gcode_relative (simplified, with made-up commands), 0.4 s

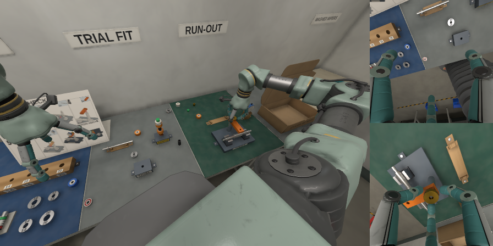R 349 -543 133, 0 0 -100, 30 -95 0, 40, tips 0 -28 146, 24 14 147, -24 14 147. L 456 151 292, 0 0 -100, 0 -100 0, 142, tips 0 82 147, 71 -41 147, -71 -41 147. Base. Camera 91 -46 615, 57 -38 -73, -55 -83 0

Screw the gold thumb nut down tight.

T1 G91 G1 X0.0 Y-0.5 Z0.2 A0.1 B0.1 C3.5 S40.0
